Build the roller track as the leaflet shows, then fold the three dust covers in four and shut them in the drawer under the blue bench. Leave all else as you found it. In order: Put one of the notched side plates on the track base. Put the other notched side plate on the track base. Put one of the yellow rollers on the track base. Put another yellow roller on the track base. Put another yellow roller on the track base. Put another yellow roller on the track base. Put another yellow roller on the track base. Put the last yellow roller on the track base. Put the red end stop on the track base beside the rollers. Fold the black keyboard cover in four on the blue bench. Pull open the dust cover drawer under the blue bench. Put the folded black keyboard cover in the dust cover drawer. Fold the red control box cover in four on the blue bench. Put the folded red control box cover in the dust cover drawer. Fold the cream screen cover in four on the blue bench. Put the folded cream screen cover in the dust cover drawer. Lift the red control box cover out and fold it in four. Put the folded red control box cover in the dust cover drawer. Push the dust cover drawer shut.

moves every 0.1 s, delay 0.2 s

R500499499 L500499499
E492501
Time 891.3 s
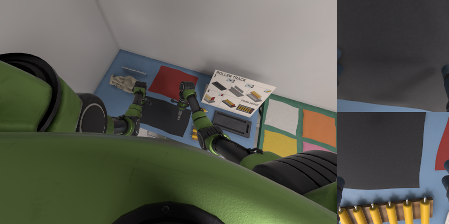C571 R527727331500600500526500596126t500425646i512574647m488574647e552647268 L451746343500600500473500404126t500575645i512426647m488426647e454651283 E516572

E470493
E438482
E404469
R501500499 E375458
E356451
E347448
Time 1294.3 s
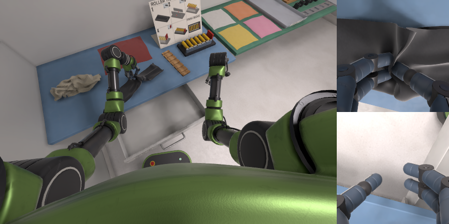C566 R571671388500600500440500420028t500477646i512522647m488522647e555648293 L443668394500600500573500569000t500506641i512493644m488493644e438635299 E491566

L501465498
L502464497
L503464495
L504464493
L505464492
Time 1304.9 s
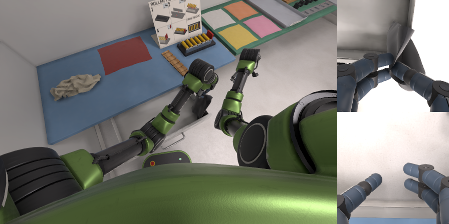C567 R615672384500600500419500442028t500477646i512522647m488522647e571643297 L548653341500600500589500545000t500506641i512493644m488493644e481638276 E491566

L479511488500499500500
L479512488
L479514487501499499500
L478516487501499498500
L478517487502499497500
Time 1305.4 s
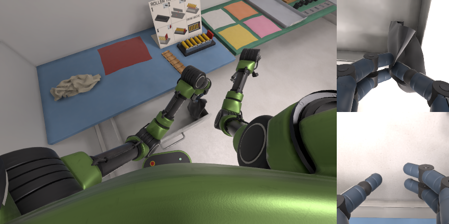C567 R615672384500600500419500442028t500477646i512522647m488522647e571643297 L540658337500600500589499546000t500506641i512493644m488493644e475643271 E491566

L478518488502499496500
L478518487502500496500
L478518487502500496500
L477518487502500496500
L477518487502499496500
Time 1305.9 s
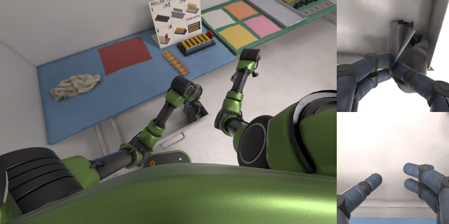C567 R615672384500600500419500442028t500477646i512522647m488522647e571643297 L532665332505600503588494547000t500506641i512493644m488493644e467649263 E491566

L478519487502499496500
L478519487502499496500
L478519488502500496500
L478519488503500495500
L478520488503500495500
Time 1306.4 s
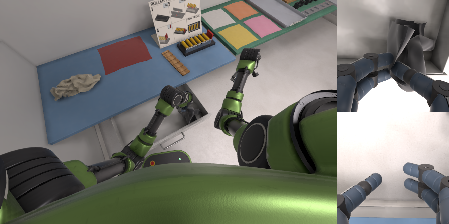C567 R615672384500600500419500442028t500477646i512522647m488522647e571643297 L524672328510599505587489547000t500506641i512493644m488493644e457653253 E491566

L479520487503500495500
L479521487503500495500
L479520488503500495500
L479521488503499495500
L479521488503500495500
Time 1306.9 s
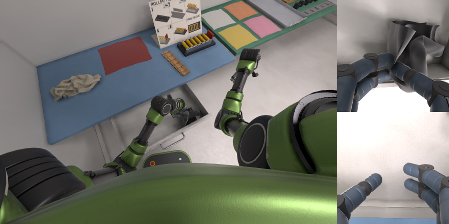C567 R615672384500600500419500442028t500477646i512522647m488522647e571643297 L516680324517598509586481547000t500506641i512493644m488493644e448656242 E491566

L479521488503500495500
L479521488503500494500
L479521488503500494500
L479521488503500494500
L480520488503500495500
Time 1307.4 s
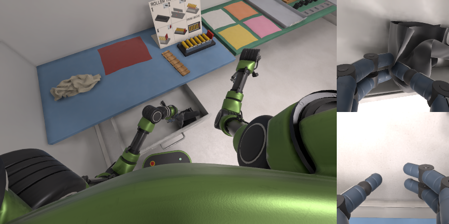C567 R615672384500600500419500442028t500477646i512522647m488522647e571643297 L509688320524596513585473546000t500506641i512493644m488493644e441656230 E491566

L480519489503500495500
L481518489503500495500
L482518490503499495500
L484516490503500495500
L485515491504500494500
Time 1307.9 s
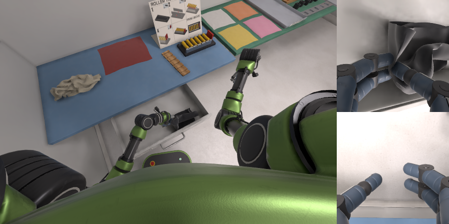C567 R615672384500600500419500442028t500477646i512522647m488522647e571643297 L501696316531594516583465545000t500506641i512493644m488493644e438654219 E491566

L485515491504500494500
L485515491503500494500
L485515491503500494500
L486513492503500495500
L489510494
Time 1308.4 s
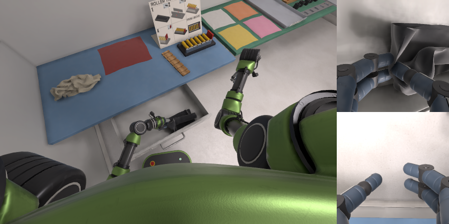C566 R615672384500600500419500442028t500477646i512522647m488522647e571643297 L496702313538590520579457543000t500506641i512493644m488493644e437653211 E491566

hold
hold
hold
hold
hold
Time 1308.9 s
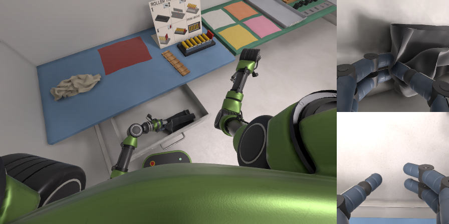C566 R615672384500600500419500442028t500477646i512522647m488522647e571643297 L493705311541589522578454542000t500506641i512493644m488493644e438652207 E491566

L496502498500500499500
L493504498501500498500
L491506497
L490507498501500498500
L491506498501500498500
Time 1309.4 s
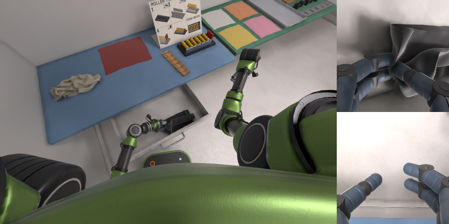C566 R615672384500600500419500442028t500477646i512522647m488522647e571642297 L491706311542588523577453542000t500506641i512493644m488493644e439652207 E491566

L491505498501500498500t500481489i500515492m500516492
L493504498t500484492i500513494m500513494
L494503497t500485493i500512495m500512495
L495501497t500490496i500508497m500508497
Lt500502501i500499500m500499500
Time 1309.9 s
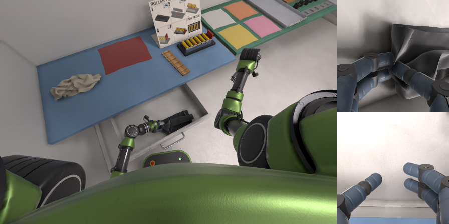C566 R615672384500600500419500442028t500477646i512522647m488522647e571643297 L488708310544587523576450542000t500506641i512493644m488493644e441651206 E491566

L496499498t500510504i500493502m500493502
L496500498t500512504i500491502m500491502
L496500497t500511503i500490502m500490502
L496500497i500494501m500494501
Lt500505500i500495500m500495500
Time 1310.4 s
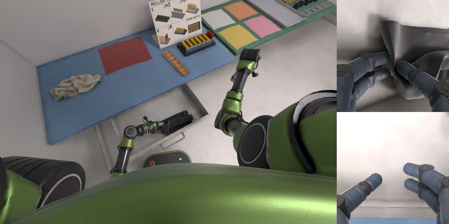C566 R615672384500600500419500442028t500477646i512522647m488522647e571643297 L487709310544587524576450541013t500516645i512486646m488486646e441651205 E491566

L497499497
L496499497t500504500i500496500m500496500
L496499497t500503500i500496500m500496500
L495499497t500504500i500495500m500495500
L494497496
